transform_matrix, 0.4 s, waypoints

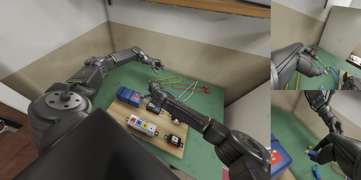R 475 236 113, 20 30 -93, 78 52 33, 2, tips 11 29 104, 14 48 106, 5 38 53, -8 36 47, -18 35 43. L 583 241 180, -33 -80 -50, -90 42 -9, 15, tips 13 -20 105, 13 -59 105, 5 -36 62, -8 -34 55, -18 -33 49. Base. Head 40 53. Camera 111 50 635, 45 39 -80, 65 -76 0
right matrix: -0.589 0.783 0.199 0.475 0.798 0.525 0.297 0.236 0.128 0.334 -0.934 0.113; gripper: 0.002; thumb: 0.011 0.029 0.104; index: 0.014 0.048 0.106; middle: 0.005 0.038 0.053; ring: -0.008 0.036 0.047; little: -0.018 0.035 0.043
left matrix: -0.279 -0.902 -0.329 0.583 -0.419 0.422 -0.804 0.241 0.864 -0.087 -0.496 0.180; gripper: 0.015; thumb: 0.013 -0.020 0.105; index: 0.013 -0.059 0.105; middle: 0.005 -0.036 0.062; ring: -0.008 -0.034 0.055; little: -0.018 -0.033 0.049
base: 0.000 0.000 0.000
head: 0.703 0.928

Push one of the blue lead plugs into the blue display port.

right matrix: -0.774 0.447 0.448 0.459 0.569 0.802 0.183 0.203 -0.278 0.397 -0.875 0.127; gripper: 0.000; thumb: 0.015 0.049 0.096; index: 0.017 0.028 0.097; ring: -0.009 0.035 0.047; little: -0.018 0.034 0.043
left matrix: -0.279 -0.902 -0.328 0.583 -0.419 0.422 -0.804 0.241 0.864 -0.087 -0.496 0.180; thumb: 0.013 -0.019 0.105; ring: -0.009 -0.034 0.055
